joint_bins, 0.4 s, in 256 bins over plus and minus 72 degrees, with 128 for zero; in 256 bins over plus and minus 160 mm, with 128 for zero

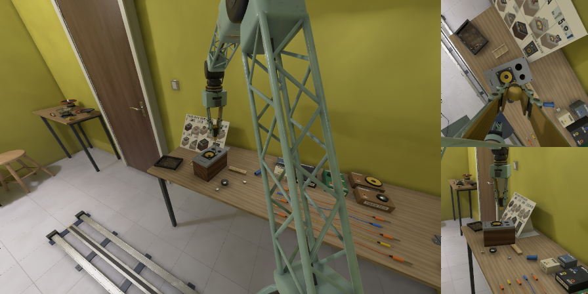R joints 9 31 87 0 62 -9, 829 -124 315, 0 0 -100, 0 -100 0, 30. Torso joints 31. Base. Head -24 32. Camera 62 174 722, 77 -34 -54, -40 -92 0

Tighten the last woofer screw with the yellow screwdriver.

128 128 128 128 128 66 32 128 128 128 128 128 128
